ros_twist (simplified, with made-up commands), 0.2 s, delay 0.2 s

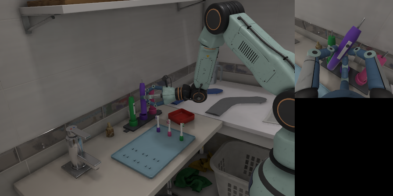R 611 -56 142, 89 44 -14, 38 -86 -34, 24, tips 0 -26 146, 13 12 143, -13 12 143. Base. Camera -75 696 573, 61 -69 -39, -76 -65 -6

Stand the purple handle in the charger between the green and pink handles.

twist: {linear: {x: 0.033, y: -0.031, z: -0.018}, angular: {x: -0.44, y: -0.31, z: -0.24}}
gripper: {position: 0.009}
thumb: {thumb_x: 0.000, thumb_y: 0.000, thumb_z: 0.000}
index: {index_x: 0.000, index_y: 0.000, index_z: 0.000}
middle: {middle_x: 0.000, middle_y: 0.000, middle_z: 0.000}
cmd_vel: {linear: {x: 0.000, y: 0.000}, angular: {z: 0.00}}
